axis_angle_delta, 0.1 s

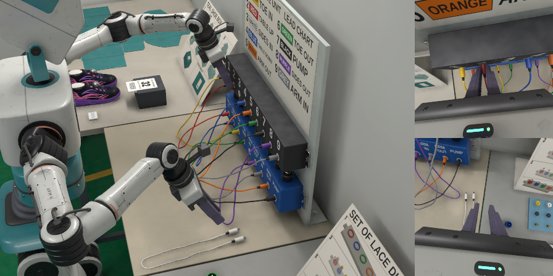R 451 -378 1021, 50 -1 -87, -2 -100 0, 26. L 662 168 1076, 38 -1 -92, -3 -100 0, 12. Base. Camera 144 -1413 2047, 22 78 -58, 96 -28 -2

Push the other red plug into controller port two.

right position: -0.1 0.0 0.0; rotation: -0.46 -0.81 -0.37 0.2
left position: -0.3 0.0 0.1; rotation: 0.15 0.99 0.00 0.7; gripper: 2.6
base: 0.0 0.0 0.0
